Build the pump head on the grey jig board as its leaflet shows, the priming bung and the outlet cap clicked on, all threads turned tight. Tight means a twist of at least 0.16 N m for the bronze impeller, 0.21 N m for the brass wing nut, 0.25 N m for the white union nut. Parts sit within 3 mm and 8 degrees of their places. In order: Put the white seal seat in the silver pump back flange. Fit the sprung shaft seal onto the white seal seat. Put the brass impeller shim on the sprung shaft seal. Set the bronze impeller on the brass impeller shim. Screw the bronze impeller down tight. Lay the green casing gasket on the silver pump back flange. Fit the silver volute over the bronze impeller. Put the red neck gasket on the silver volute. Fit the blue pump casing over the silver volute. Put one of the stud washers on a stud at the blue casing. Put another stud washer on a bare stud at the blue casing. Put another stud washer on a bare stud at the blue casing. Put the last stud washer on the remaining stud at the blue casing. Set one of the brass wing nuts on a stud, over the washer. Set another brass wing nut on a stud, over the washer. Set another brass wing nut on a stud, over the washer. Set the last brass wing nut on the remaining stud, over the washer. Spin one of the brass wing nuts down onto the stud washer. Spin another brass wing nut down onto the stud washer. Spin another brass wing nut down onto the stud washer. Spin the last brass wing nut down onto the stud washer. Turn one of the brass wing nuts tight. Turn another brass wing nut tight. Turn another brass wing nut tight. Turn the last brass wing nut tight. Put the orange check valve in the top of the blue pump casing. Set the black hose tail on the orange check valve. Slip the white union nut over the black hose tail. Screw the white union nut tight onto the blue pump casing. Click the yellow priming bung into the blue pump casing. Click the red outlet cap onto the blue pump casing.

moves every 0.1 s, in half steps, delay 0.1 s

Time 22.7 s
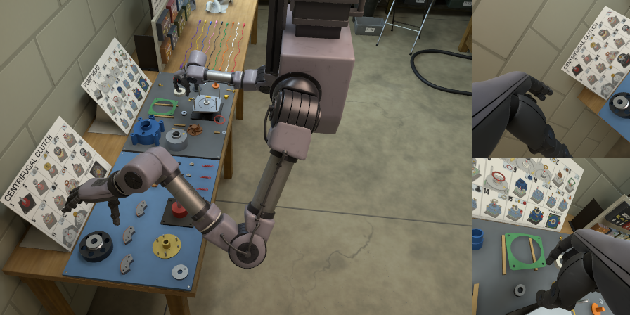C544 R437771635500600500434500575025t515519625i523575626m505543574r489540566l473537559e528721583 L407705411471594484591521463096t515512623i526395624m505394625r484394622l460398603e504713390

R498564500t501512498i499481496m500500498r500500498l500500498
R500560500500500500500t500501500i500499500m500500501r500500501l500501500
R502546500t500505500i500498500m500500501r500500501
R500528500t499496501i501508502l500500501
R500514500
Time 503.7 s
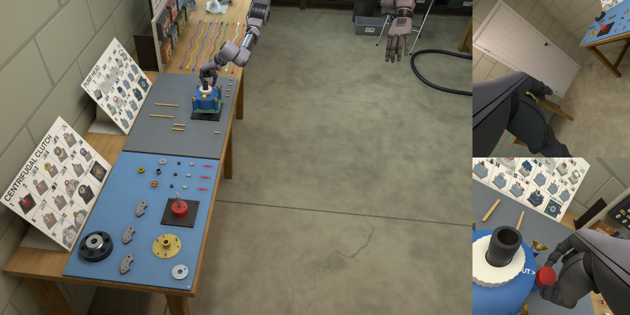C544 R466775659500600499412500547015t513525624i522567625m505545563r488543555l472540551e528716719 L652700596511594469552521583096t515512623i526395624m505394625r484394622l460398603e689708688

Rt500499500
R500502502i500500499
Rt500498500i500501500
Rt501493500i501506500m500499502r500499502l500499502
Rt502492500i501510500m500499506r500498506l501498505
Ri501506500r500497507l501498506
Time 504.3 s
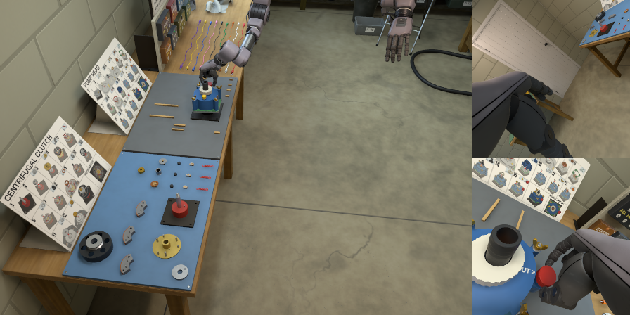C544 R467775660500600499412501547021t513522624i523571625m505544564r488543556l472540551e528717719 L652700596511594469552521583096t515512623i526395624m505394625r484394622l460398603e689708688

Rt501498500m500500506r500498506l500499505
Rm500500505r500499504l500499503
Rm500500504r500500503l500499502
hold
Rm500500501l500500501
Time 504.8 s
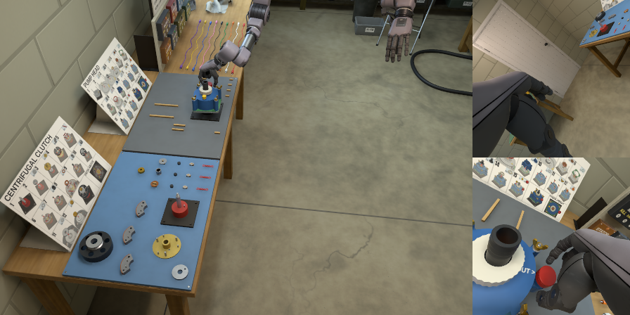C544 R466775660500600499412501547029t515516624i523577625m505543573r489540565l473537559e528717719 L652700596511594469552521583096t515512623i526395624m505394625r484394622l460398603e689708688

R502498500m500500501
R502496500
R502480500
R499458496
R495434488
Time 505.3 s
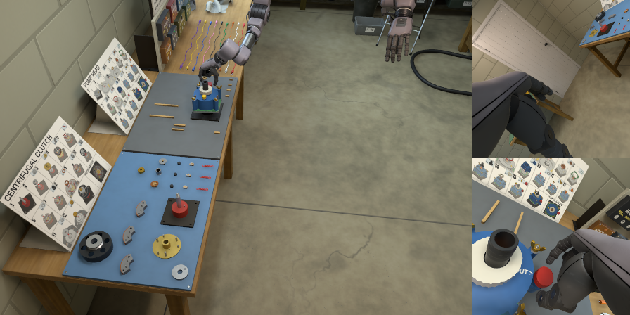C544 R467772660500600499412501547029t515516624i523577625m505543574r489540566l473537559e528717720 L652700596511594469552521583096t515512623i526395624m505394625r484394622l460398603e689708688

R489418479
R487410472
R487416470502500499500
R489434477
R492454483
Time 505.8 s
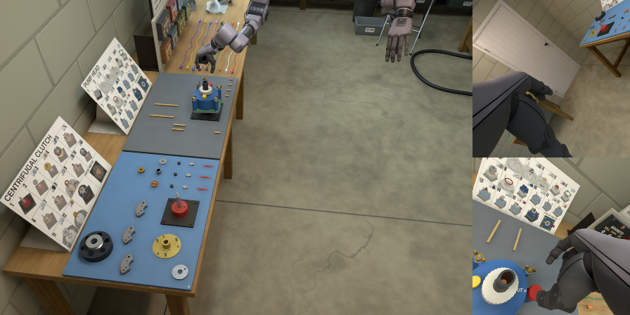C544 R464750653501600500412501547029t515516624i523577625m505543574r489540566l473537559e525713714 L652700596511594469552521583096t515512623i526395624m505394625r484394622l460398603e689708688

R496478493
R499492498
hold
hold
hold
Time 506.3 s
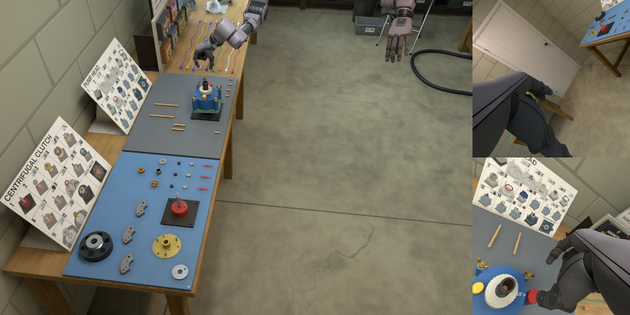C544 R463746652501600500412501547029t515516624i523577625m505543574r489540566l473537559e524711711 L652700596511594469552521583096t515512623i526395624m505394625r484394622l460398603e689708688

hold
hold
hold
hold
hold
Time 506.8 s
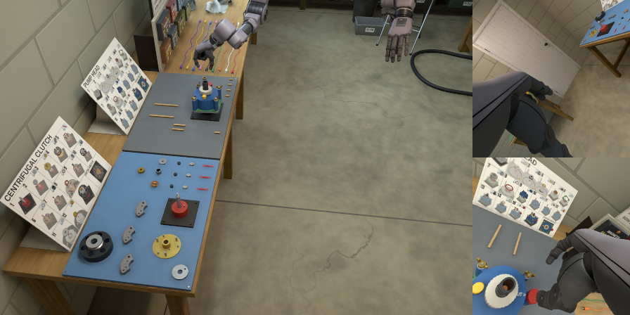C544 R463746652501600500412501547029t515516624i523577625m505543574r489540566l473537559e524711711 L652700596511594469552521583096t515512623i526395624m505394625r484394622l460398603e689708688

done
